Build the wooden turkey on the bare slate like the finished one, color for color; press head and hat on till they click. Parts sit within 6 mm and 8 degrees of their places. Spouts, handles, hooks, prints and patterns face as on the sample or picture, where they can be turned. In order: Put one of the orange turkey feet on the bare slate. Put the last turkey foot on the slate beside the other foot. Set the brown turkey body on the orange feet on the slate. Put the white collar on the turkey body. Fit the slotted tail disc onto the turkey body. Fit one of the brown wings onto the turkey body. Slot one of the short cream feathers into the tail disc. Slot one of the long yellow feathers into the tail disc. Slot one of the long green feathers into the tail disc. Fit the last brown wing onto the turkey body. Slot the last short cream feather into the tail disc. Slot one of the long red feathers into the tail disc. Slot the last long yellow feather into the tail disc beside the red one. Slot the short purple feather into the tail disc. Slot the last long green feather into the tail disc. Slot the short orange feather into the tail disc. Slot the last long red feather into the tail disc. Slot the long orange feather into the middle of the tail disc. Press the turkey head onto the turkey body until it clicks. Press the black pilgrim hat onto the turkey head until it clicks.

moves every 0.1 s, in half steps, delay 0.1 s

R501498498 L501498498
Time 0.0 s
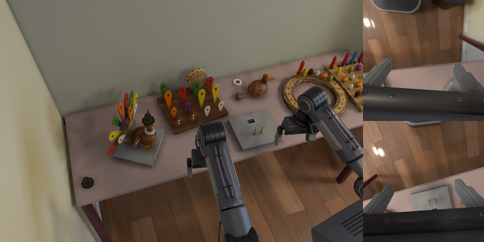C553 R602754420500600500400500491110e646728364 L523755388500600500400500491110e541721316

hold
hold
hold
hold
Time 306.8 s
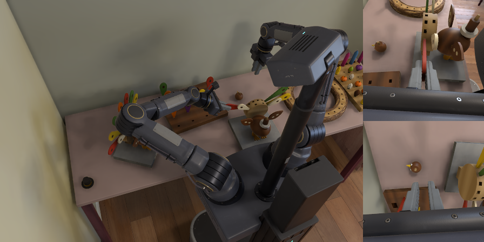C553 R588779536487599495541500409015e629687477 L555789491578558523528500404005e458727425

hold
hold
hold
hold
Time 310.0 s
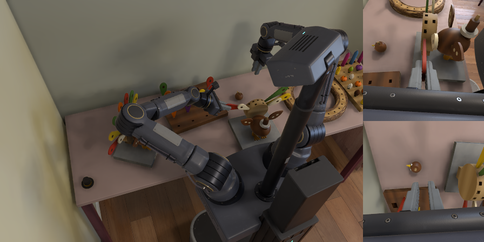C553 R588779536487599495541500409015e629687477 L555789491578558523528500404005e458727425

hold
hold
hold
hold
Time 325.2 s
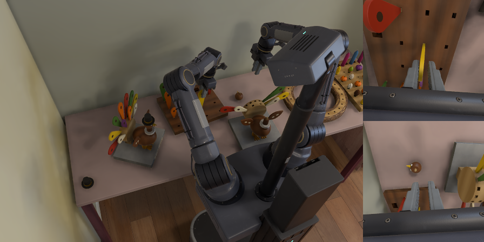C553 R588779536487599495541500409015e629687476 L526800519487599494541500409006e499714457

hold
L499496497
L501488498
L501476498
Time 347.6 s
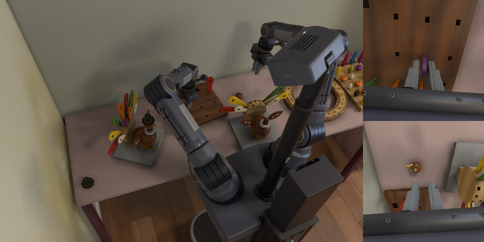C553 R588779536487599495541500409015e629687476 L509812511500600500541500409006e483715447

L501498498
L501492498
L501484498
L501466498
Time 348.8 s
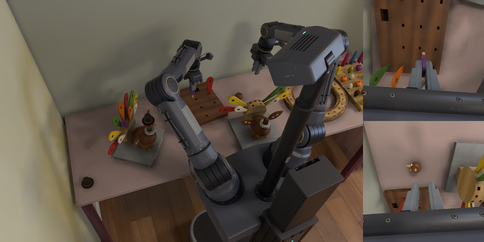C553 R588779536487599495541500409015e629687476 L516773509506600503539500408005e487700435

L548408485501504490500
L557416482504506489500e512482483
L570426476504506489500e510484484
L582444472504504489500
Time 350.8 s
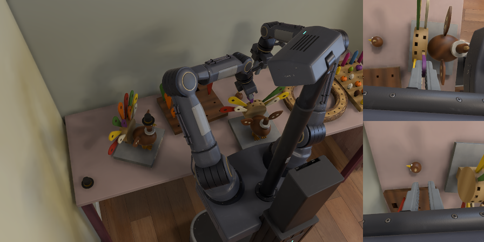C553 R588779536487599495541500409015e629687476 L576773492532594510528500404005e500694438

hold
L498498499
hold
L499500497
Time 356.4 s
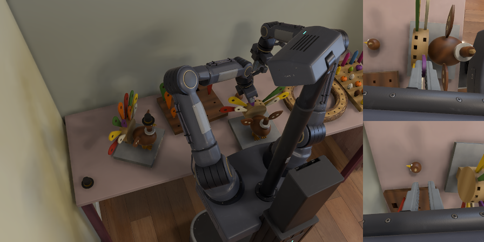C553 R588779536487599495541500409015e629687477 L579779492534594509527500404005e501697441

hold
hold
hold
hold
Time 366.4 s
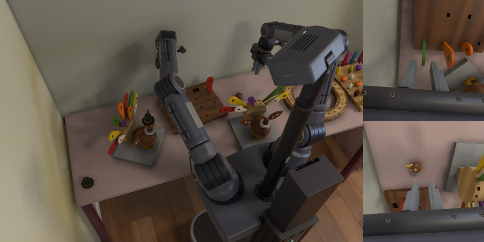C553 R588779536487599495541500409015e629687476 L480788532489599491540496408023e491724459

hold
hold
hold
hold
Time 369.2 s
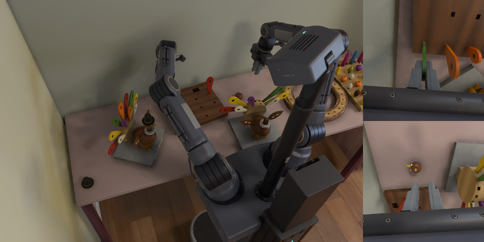C553 R588779536487599495541500409015e629687476 L479795530487599494541500409005e487723456

L519416490501500496500
L531410483503502492500
L541408480503504492500e506464477
L548406479501504490500
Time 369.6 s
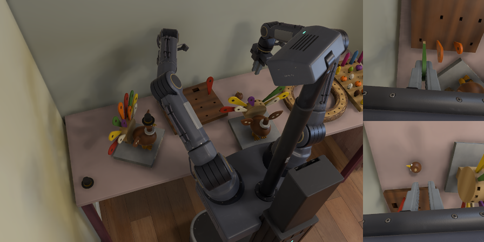C553 R588779536487599495541500409015e629687476 L485776528491600496540500408005e488714451

L553410476501502490500
L558414474504502489500
L566424470504504489500
L573432466504504489500
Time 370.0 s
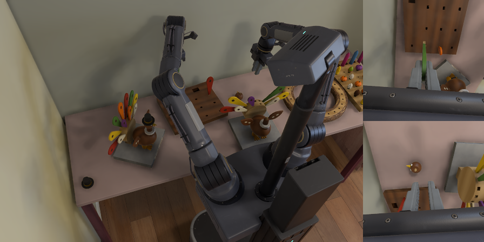C553 R588779536487599495541500409015e629687476 L498757522499600499537499407005e491705445

L583448463504504489500
L590460462505504487500
L593474458504504489500e502476471
L594488457504504489500
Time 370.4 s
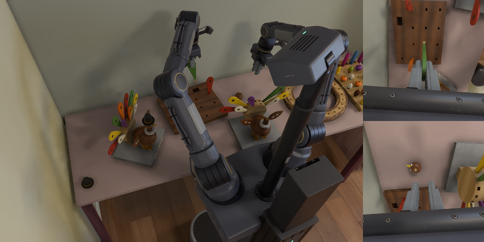C553 R588779536487599495541500409015e629687476 L517748514508600502534500406005e493698437

L596496455504504489500
L598498456504504489500
L596498457504504489500
L598498456504504489500
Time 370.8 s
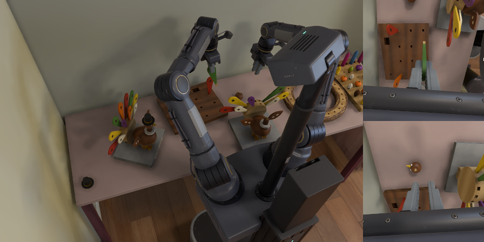C553 R588779536487599495541500409015e629687476 L538748505516599505532500405005e495693431

L598500456504504489500e512490491
L595502459504504489500e510492495
L581506463503504491500e511494498
L564512469503502492500
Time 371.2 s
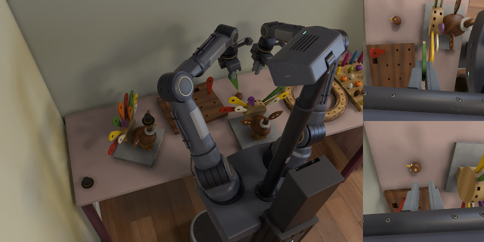C553 R588779536487599495541500409015e629687476 L559749496523597507529500404005e498690429

L541522480502502494500
L522534491501502496500
L515546499
L516552503
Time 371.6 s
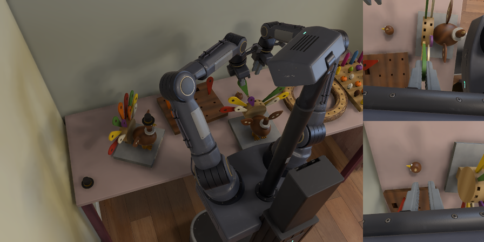C553 R588779536487599495541500409015e629687476 L566757494526596508528500404005e499691431

L514542503
L509526499
L503510499
L501502498
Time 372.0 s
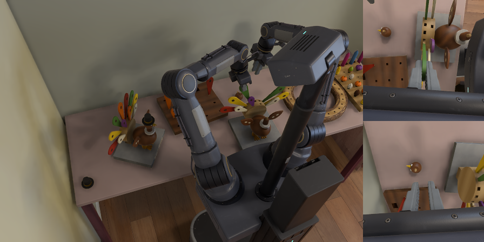C553 R588779536487599495541500409015e629687476 L568763494526596508528500404005e500692434

hold
hold
hold
hold
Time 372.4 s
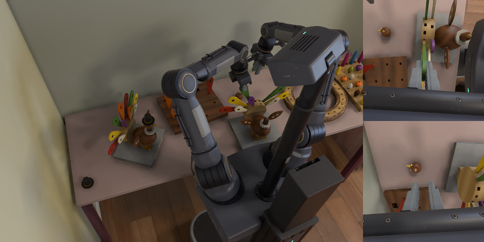C553 R588779536487599495541500409015e629687476 L568763494526596508528500404005e500692434

hold
hold
hold
hold
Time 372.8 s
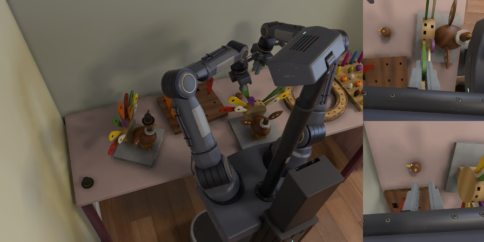C553 R588779536487599495541500409015e629687476 L568763494526596508528500404005e500692434

hold
hold
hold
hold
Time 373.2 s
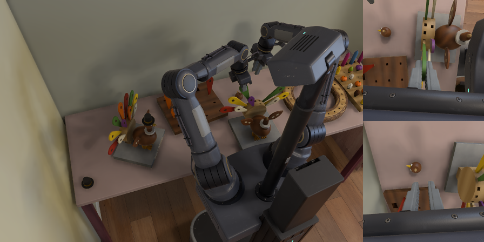C553 R588779536487599495541500409015e629687476 L568763494526596508528500404005e500692434

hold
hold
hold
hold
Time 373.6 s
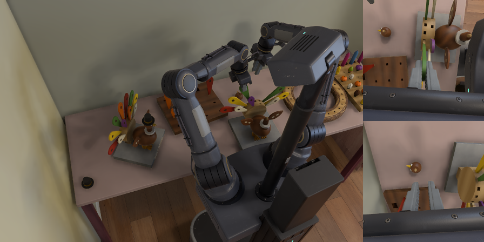C553 R588779536487599495541500409015e629687476 L568763494526596508528500404005e500692434

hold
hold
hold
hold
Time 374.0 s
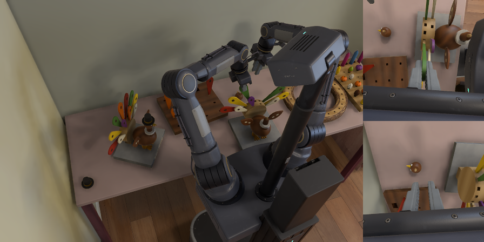C553 R588779536487599495541500409015e629687476 L568763494526596508528500404005e500692434

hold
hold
L501502498501500498500
L504506499
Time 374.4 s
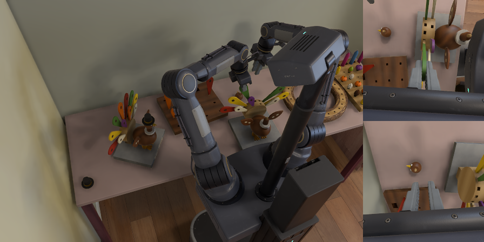C553 R588779536487599495541500409015e629687476 L568763494527596508528500404005e500692434

L504508499
L504508499
L503508497
L503510497
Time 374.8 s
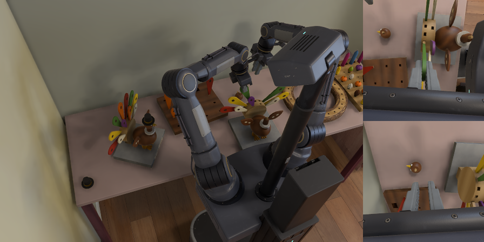C553 R588779536487599495541500409015e629687476 L569766495527596508528500404005e500693435

L504510499
L504510499e496508511
L504512499
L504514499
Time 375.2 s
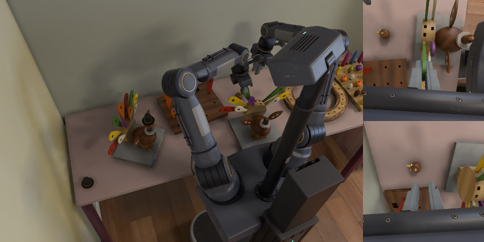C553 R588779536487599495541500409015e629687477 L570767495527596508528500404005e500693436

L506516500
L506516500
L504516499
L504516499
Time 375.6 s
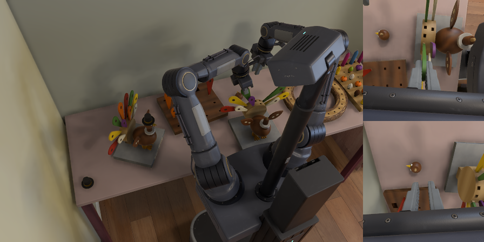C553 R588779536487599495541500409015e629687477 L571769495527596508528500404005e500694437

L505516498
L501498498500500500500
L499500497
hold
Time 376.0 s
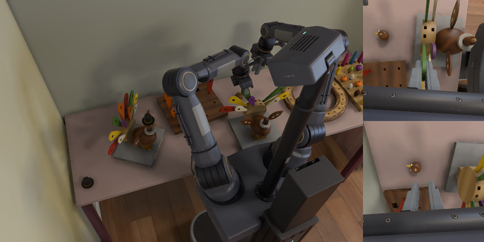C553 R588779536487599495541500409015e629687477 L571770495528596508528500404005e500694438

hold
hold
hold
hold
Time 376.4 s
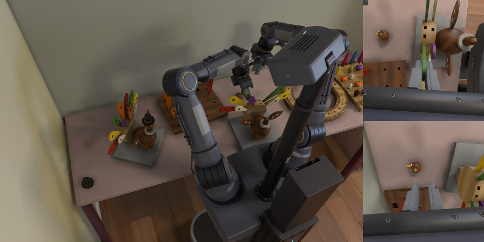C553 R588779536487599495541500409015e629687476 L571770495528596508528500404005e500694437

hold
hold
hold
hold
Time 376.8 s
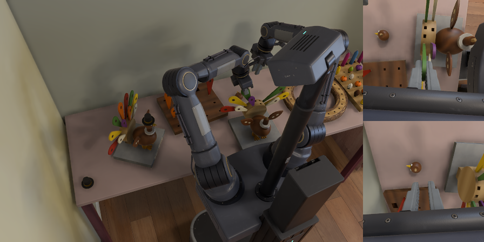C553 R588779536487599495541500409015e629687476 L571770495528596508528500404005e500694437

hold
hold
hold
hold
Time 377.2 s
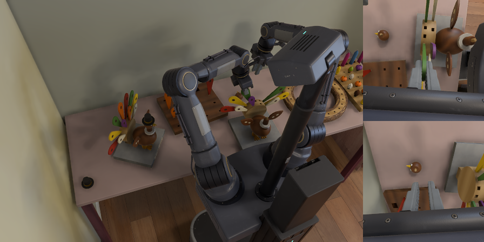C553 R588779536487599495541500409015e629687476 L571770495528596508528500404005e500694437

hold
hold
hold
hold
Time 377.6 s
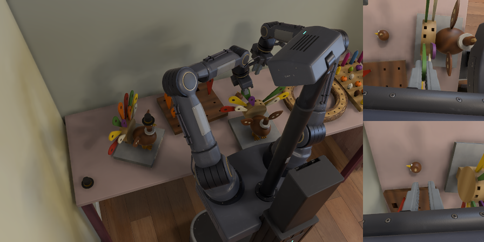C553 R588779536487599495541500409015e629687476 L571770495528596508528500404005e500694437

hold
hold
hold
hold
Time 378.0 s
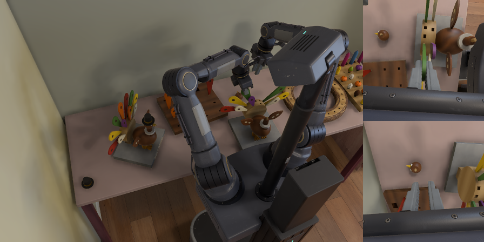C553 R588779536487599495541500409015e629687476 L571770495528596508528500404005e500694437

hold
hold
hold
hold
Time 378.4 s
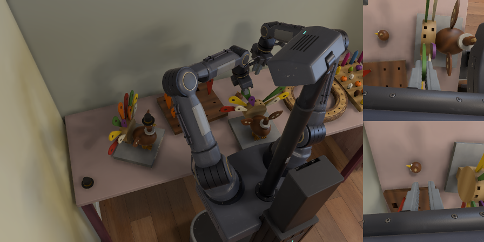C553 R588779536487599495541500409015e629687476 L571770495528596508528500404005e500694437

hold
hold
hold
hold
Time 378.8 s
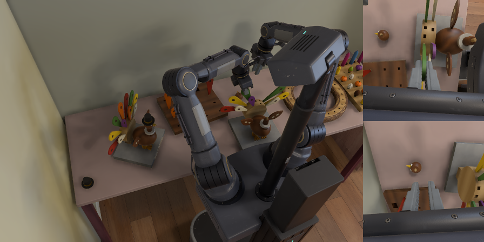C553 R588779536487599495541500409015e629687476 L571770495528596508528500404005e500694437

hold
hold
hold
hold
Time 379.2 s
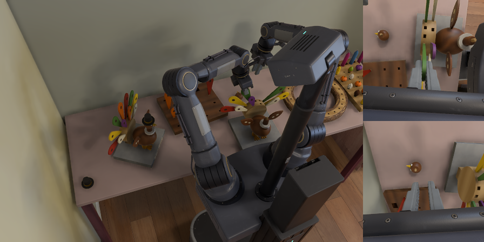C553 R588779536487599495541500409015e629687476 L571770495528596508528500404005e500694437

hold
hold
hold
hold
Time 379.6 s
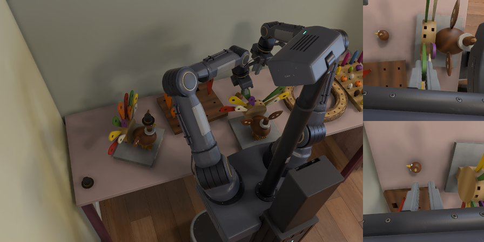C553 R588779536487599495541500409015e629687476 L571770495528596508528500404005e500694437

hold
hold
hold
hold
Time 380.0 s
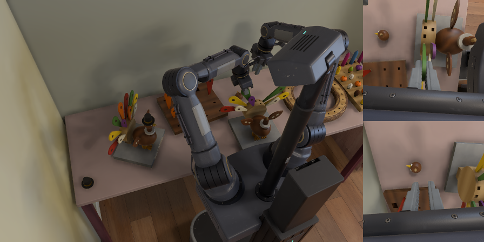C553 R588779536487599495541500409015e629687476 L571770495528596508528500404005e500694437

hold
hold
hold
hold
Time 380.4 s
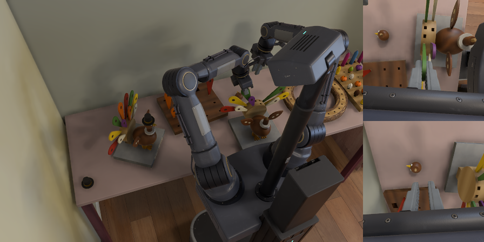C553 R588779536487599495541500409015e629687476 L571770495528596508528500404005e500694437

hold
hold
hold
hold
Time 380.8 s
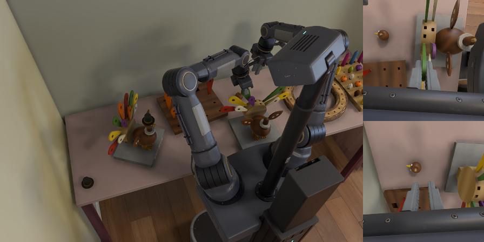C553 R588779536487599495541500409015e629687476 L571770495528596508528500404005e500694437

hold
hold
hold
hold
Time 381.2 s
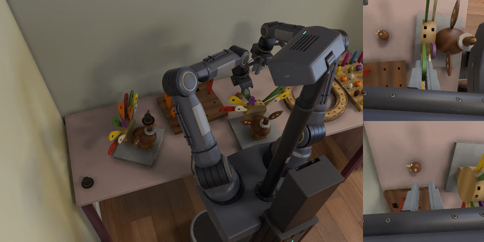C553 R588779536487599495541500409015e629687476 L571770495528596508528500404005e500694437

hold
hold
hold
L499500497500500500510
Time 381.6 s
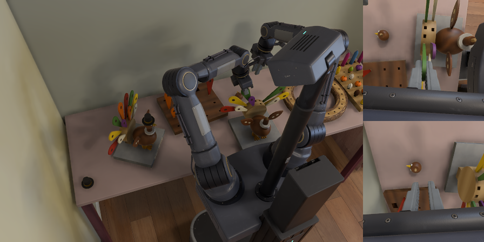C553 R588779536487599495541500409015e629687476 L571770495528596508528500404005e500694437

hold
hold
hold
hold
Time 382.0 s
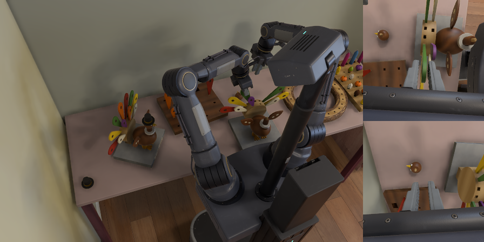C553 R588779536487599495541500409015e629687476 L571770495528596508528500404015e500694437

L497488497
L493476495
L487456493
L484436492502500501540
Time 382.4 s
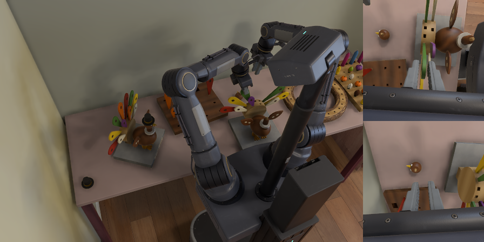C553 R588779536487599495541500409015e629687476 L569765495528596508528500404015e500693435

L484428492
R499498497500500500508 L487436493499500502500
R489500494 L482452490497498501500
R478502490 L470466483497496501500e485494476
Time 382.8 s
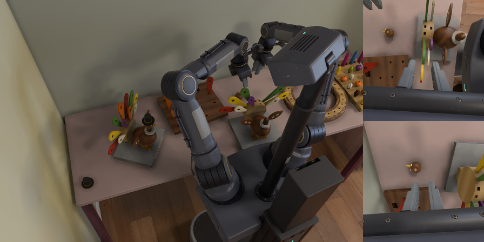C553 R588779536487599494541500409015e629687477 L566751493527596508528500404042e500689429

R455506482499498502500 L444480472499496502500e474492459
R434510477499496502500 L422488462499494504500e469488438
R416512468499496502500 L411492456497494503500
R403512464499496504500 L405496452497494503500
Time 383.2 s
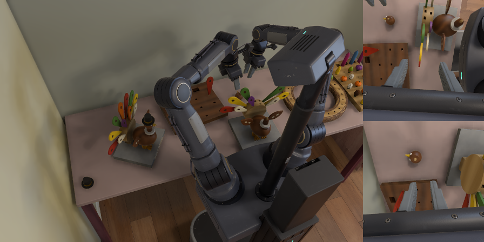C553 R574781531486599494543500410023e624688479 L550748487525597508532499405055e493687416

R398514464499494504500 L401500450497492503500
R396514464499494504500 L401500450497492503500
R398514464499496504500 L402500453496494505500
R400514465498496506500 L404500454498494506500
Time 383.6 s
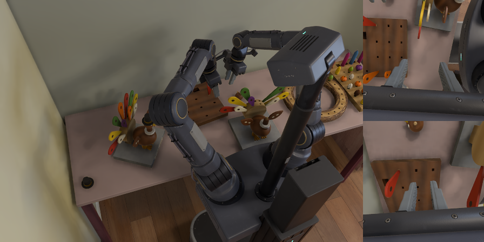C553 R551785524484598492547500412023e612690482 L528748476522597507538498407055e493683397

R400516465498496506500 L404498454499492504500
R398514464499496504500 L403498451496492505500
R396514464499494504500 L403500451496492505500
R398514464499494504500 L404500454497494503500
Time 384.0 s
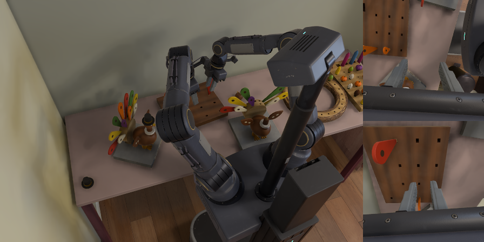C553 R528788517482598490550500413023e598696485 L507748466519598507543498410055e499681385

R398514464498496506500 L402500453497494503500
R400516465498496506500e425534497 L402500453496492505500
R402518466499496504500 L403498451498492506500
R409520468499496504500 L405498452498494506500
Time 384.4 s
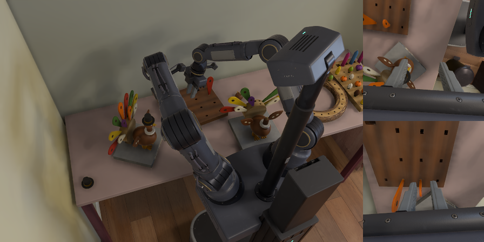C553 R506792509480597487553500415023e582703485 L485748456516599506548497412055e503680380

R431522474499496504500 L405498452496494505500
R452524481 L404500454496492505500
R474524489 L404502454496492505500
R492522493 L406504454496492505500
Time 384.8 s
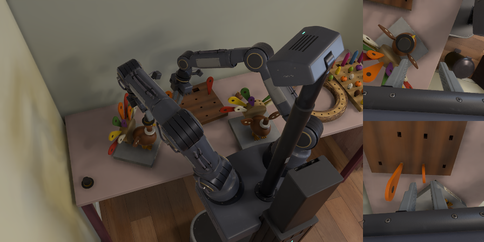C553 R494798505479597486554500416023e573710484 L462748446513599504553497415055e502680381

R499512497 L408510455498492506500
L408522453498492506500
R503498499 L415536458498494506500
L418548461498492506500e456520512
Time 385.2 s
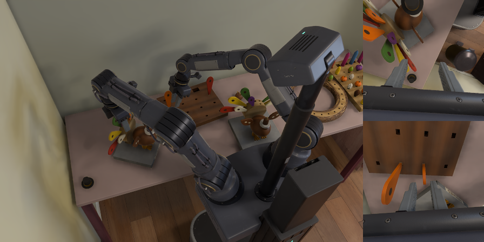C553 R493800505478597486554500416023e572711484 L442753437510599503557497418055e495682384

L422560462496492505500
L432568465499492504500
L437578469499492504500
L442580471498492506500
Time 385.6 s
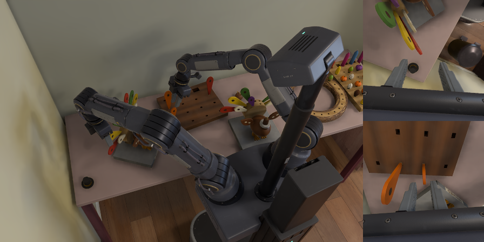C553 R493800505478597486554500416023e572711484 L425769429507600502562497422055e485688387

L442584471498492506500
L444580472498494506500
L442582471498494506500
L442582471500492506500
